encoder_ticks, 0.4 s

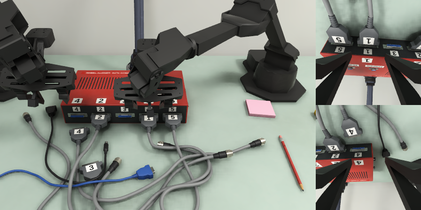R joints 38 21 85 18 96 -144, 319 -192 122, -48 1 -88, 0 -100 -1, 56. L joints 50 48 46 27 107 -125, 308 36 97, -56 -2 -83, 3 -100 0, 56. Camera 833 50 480, -81 2 -59, 1 100 1
2477,2290,3018,2247,3145,409,56,2616,2589,2576,2358,3260,623,56

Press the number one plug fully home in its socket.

2476,2288,3023,2246,3144,407,56,2616,2604,2572,2362,3258,619,56
